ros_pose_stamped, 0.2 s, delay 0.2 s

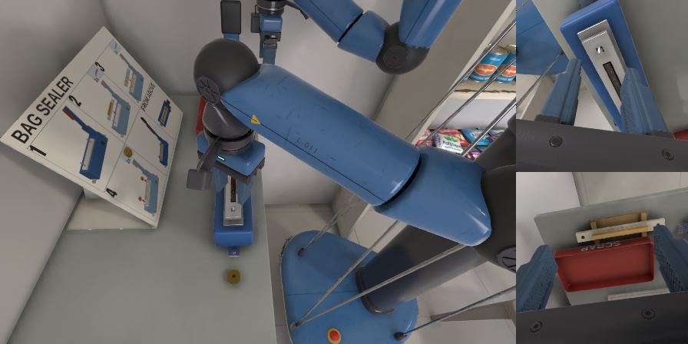R 339 -409 200, 1 0 -100, 0 100 0, 94. L 432 -16 150, 0 -3 -100, 81 -58 1, 40. Base. Camera 423 259 518, -8 -65 -76, -100 7 5
right_pose: {position: {x: 0.3392, y: -0.4091, z: 0.1998}, orientation: {x: 0.001, y: 1.000, z: -0.001, w: 0.003}}
right_gripper: {position: 0.0940}
left_pose: {position: {x: 0.4316, y: -0.0156, z: 0.1501}, orientation: {x: 0.889, y: 0.458, z: -0.007, w: 0.011}}
left_gripper: {position: 0.0397}
base: {forward: 0.0000, left: 0.0000, turn_left: 0.000}

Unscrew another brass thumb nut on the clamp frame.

left_pose: {position: {x: 0.4317, y: -0.0723, z: 0.1457}, orientation: {x: 0.984, y: 0.176, z: -0.004, w: 0.018}}
base: {forward: 0.0001, left: -0.0001, turn_left: 0.000}
